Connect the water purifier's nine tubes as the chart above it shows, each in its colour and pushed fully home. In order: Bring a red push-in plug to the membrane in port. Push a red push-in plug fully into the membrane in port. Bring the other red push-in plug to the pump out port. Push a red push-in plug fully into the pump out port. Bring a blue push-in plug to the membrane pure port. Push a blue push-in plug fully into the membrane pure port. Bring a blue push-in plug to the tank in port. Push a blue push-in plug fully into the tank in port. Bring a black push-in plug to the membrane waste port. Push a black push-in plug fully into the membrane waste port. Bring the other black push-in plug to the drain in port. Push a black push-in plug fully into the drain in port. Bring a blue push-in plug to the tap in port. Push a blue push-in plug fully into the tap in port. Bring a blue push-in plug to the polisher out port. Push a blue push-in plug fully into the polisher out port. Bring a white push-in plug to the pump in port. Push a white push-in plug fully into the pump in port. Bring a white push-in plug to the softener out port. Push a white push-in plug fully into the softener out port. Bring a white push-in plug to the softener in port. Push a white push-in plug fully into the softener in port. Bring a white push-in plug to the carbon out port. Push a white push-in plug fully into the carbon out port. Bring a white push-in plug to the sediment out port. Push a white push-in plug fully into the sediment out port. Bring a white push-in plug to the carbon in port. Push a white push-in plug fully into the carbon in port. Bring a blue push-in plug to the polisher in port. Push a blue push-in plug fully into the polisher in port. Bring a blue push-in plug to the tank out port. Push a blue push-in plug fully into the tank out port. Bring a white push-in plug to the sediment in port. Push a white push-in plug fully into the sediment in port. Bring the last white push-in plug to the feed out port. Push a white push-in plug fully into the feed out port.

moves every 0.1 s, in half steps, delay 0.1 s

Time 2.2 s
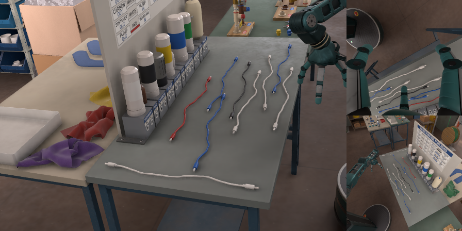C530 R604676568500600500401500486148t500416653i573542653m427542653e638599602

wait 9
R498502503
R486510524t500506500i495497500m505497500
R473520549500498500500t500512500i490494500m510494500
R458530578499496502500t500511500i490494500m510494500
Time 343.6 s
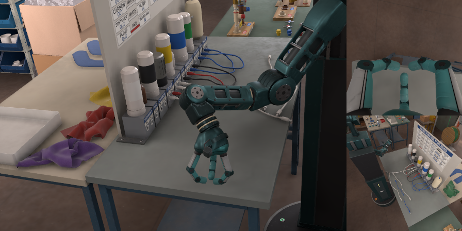C530 R509701488492595471425514565022t500481636i517510637m483510637e561656539

R598502453478514436500
R584502461482512445500
R564502471486508457500
R538500483490504473500
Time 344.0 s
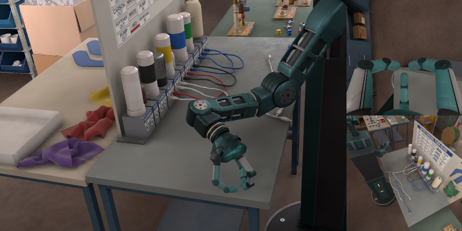C530 R529701478528586457446551566022t500481636i517510637m483510637e564659539

R516500493
hold
hold
hold
B498500500
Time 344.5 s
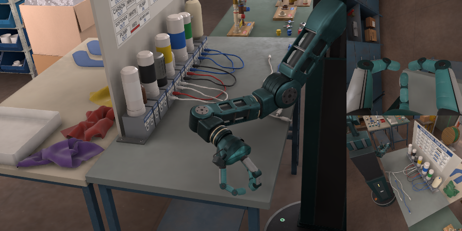C530 R533700476535582454451558565022t500481636i517510637m483510637e565660539

B492500500
R501500503 B483500500
B474500501
B465500501
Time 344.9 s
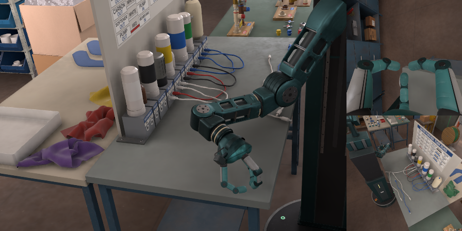C530 R534701480535582454451557566022t500481636i517510637m483510637e567660542

B458500501
B451500501
B446500502
B440500502
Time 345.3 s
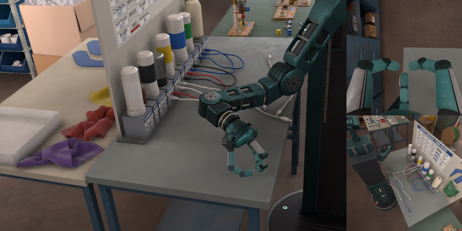C530 R541701498535582454451557565022t500481636i517510637m483510637e573660558

B435500502
B432500502
B430500502
B428500502
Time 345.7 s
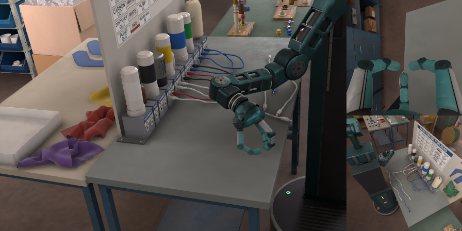C530 R552700524535582454450558565022t500481636i517510637m483510637e582660583

B428500502
B429500503
B431500503
B434500502
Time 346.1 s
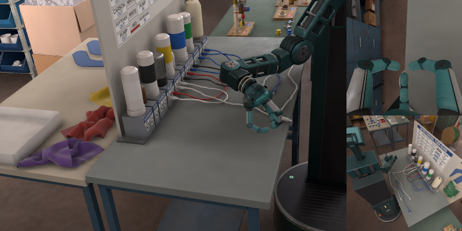C530 R563700552535582454450558565022t500481636i517510637m483510637e593660611

B438500502
B443500502
B449500502
B456500501
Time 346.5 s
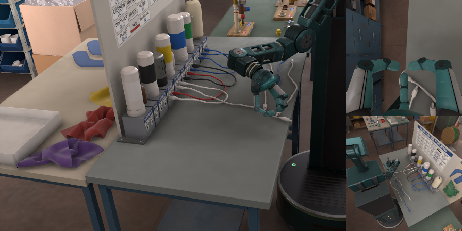C530 R572700576535582455449558564022t500481636i517510637m483510637e602660636

B464500501
B471500501
B479500500
B488500500
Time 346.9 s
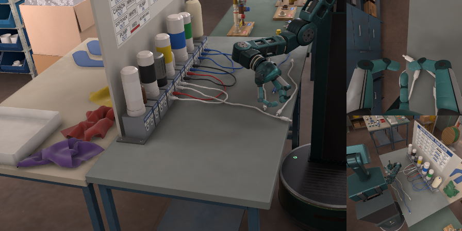C530 R577700590535582455449558564022t500481636i517510637m483510637e608660651

hold
hold
hold
hold
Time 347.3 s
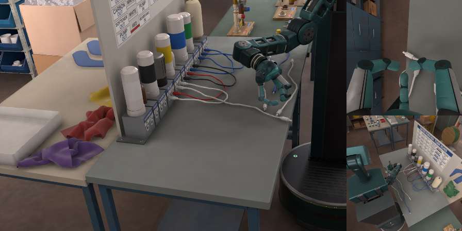C530 R577701591536582455449558564022t500481636i517510637m483510637e609660654

hold
R504514486506494494500
R508532467512488488500
R509538466512488488500
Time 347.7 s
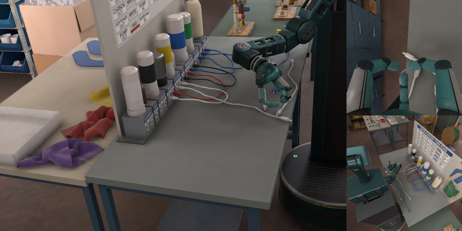C530 R578702590537582456449557564022t500481636i517510637m483510637e607658653

R505538475508492491500
R504534486506494494500
R507524497e454432468
R506512501e479464485
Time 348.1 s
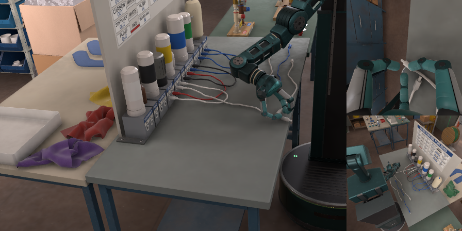C530 R579710584547581465449557564022t500481636i517510637m483510637e596644643

Re493492496
hold
hold
hold
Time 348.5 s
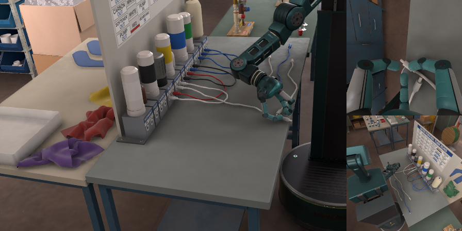C530 R580711585547581465449557564022t500481636i517510637m483510637e594639642

R502502501e505508503
R503502502e507518504
R503502502e507514504
Re502506501
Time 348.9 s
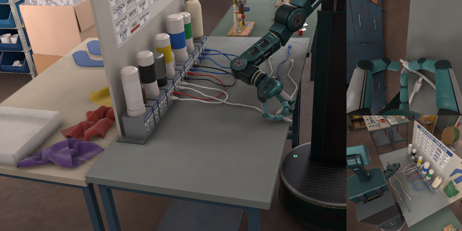C530 R580711585547581465449557564022t500481636i517510637m483510637e595641642

hold
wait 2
R498500499498504503500
R497500498494510506500
R501502498492514509500
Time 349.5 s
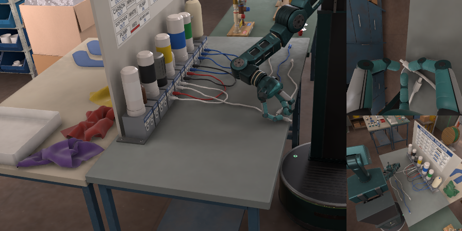C530 R580711585545582464449557565022t500481636i517510637m483510637e597644644

R499506497490518513500
R501514498492516509500
R499520497494510506500
R497518498
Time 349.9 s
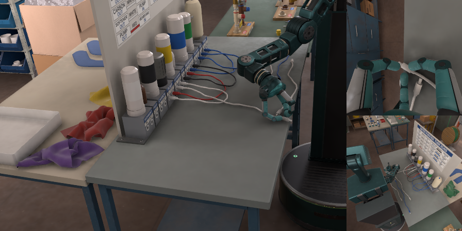C530 R580713584536582456451557567022t500481636i517510637m483510637e608657650

R498510499
hold
hold
Rt500504500i497499501m503498500
Rt500505500i496498500m504498500
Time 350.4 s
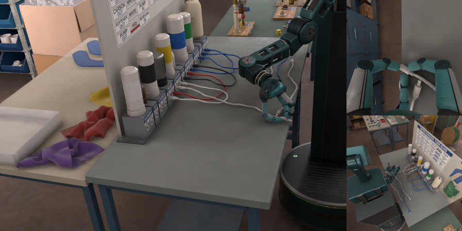C530 R579714584533582454452557567021t500481636i516509636m484509636e608658650

hold
Rt500500499i499500500m501500500
Rt500505496i492495494m508495494
Rt500511491i483490486m517490485
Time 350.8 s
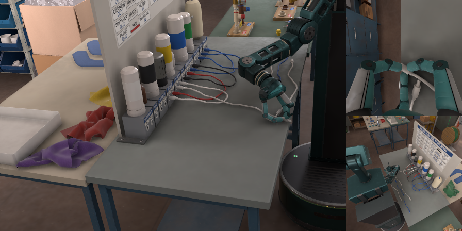C530 R579714584533582454452557567014t500485636i513508636m486508637e608658650

Rt500516487i477487478m523487477
Rt500511492m523487477
R503500499t500503501m522487479
R503484499i481489482m520489483
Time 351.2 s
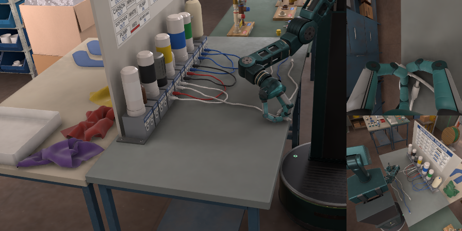C530 R579714584533582454452557567002t500499624i512507635m488507635e608658650

R501466498t500496506i483490485m517490485
R500456500t500495507i485491487m515491487
R502460501t500493507i487492489m514492489
R502478501t500493507i488493490m512493490
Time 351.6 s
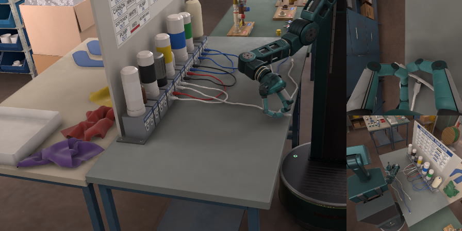C530 R579709584533582454452557567003t500499625i512507635m487507635e610659651

Rt500494507i489494491m512493491
Rt500496505i488493490m512493490
Rt500499504i486492488m514492488
R494498499500504500500t500500502i486492487
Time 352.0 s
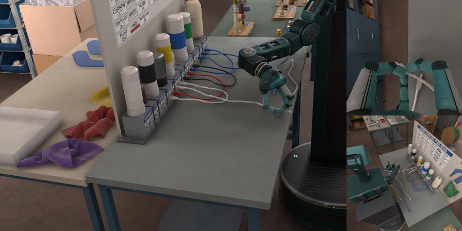C530 R579706584533582454452557567006t500495628i512507636m487507636e610660651

R479490497500514500500
R461482495500524500500t500499503
R443480494500536500500
R430480493500546500500i486492488
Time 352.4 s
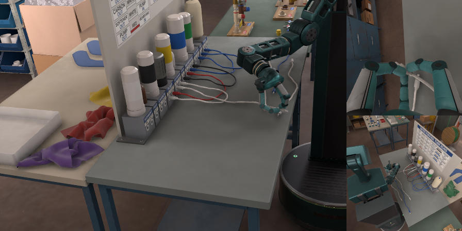C530 R575704583529582451459557571006t500495627i512507636m487507636e610660652

R427486494499550502500
R427490494499552502500
R429494495499552502500
R428494496499552502500
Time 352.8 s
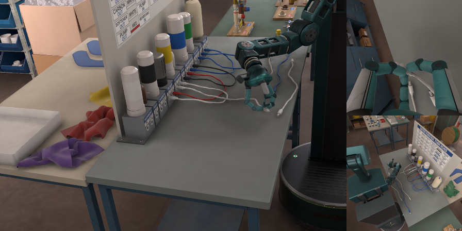C530 R559701581511582444486557581006t500495627i512507636m487507636e611661654

R428496496499552502500
R429496498497552501500
R430496496497552501500i487492488
R432496497498550503500
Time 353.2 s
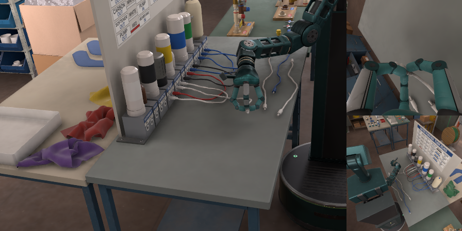C530 R543700581489581443517558580006t500495627i512507636m487507636e613662655

R431496499498550503500
R437498500498548503500
R450496498498538503500
R466496498498526503500
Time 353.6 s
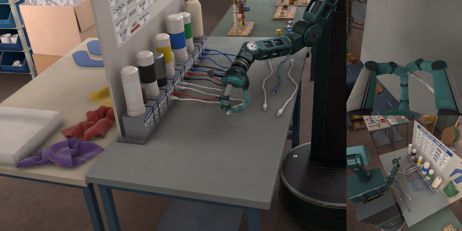C530 R528699581469580449543560568006t500495627i512507636m487507636e613661652

R484498500498512503500
hold
hold
hold
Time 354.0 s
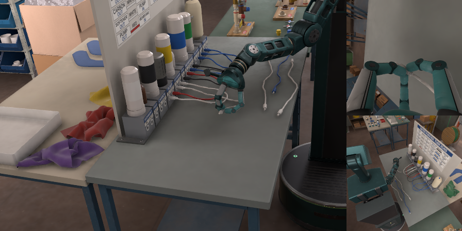C530 R523698581461579452550562561006t500495627i512507636m487507636e612661650

hold
hold
R500502500
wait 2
R501500498
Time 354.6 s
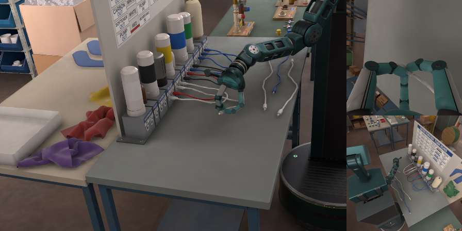C530 R523699581461579452549562561006t500495627i512507636m487507636e612661650

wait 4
R501500503
B501500500
R501500505 B502500500
R501500505 B503500500
R503500507 B504500500
